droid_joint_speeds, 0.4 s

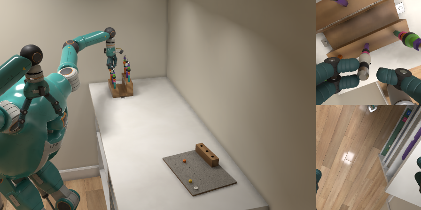R joints 170 100 -90 121 140 -116 4, 278 -284 1166, -1 0 -100, 47 88 0, 126, tips 0 -75 146, 12 74 147, -12 74 147. L joints 116 146 -99 62 -79 96 -144, 65 786 967, 0 0 -100, 10 -100 0, 20, tips 0 19 129, 12 -19 131, -12 -18 131. Torso joints 392. Base. Camera 1033 -1269 1772, -27 86 -43, 95 30 0

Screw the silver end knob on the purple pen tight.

[0.00, 0.00, 0.00, 0.00, 0.00, 0.00, 0.00, 0.00, 0.000, 0.000, 0.000, 0.000, 0.000, 0.000, 0.000, 0.000, 0.000, -0.12, -0.04, -0.04, -0.03, 0.14, -0.08, 2.12, 0.82, 0.000, 0.000, 0.000, 0.000, 0.000, 0.000, 0.000, 0.000, 0.000, 0.001, 0.000, 0.000, 0.000]
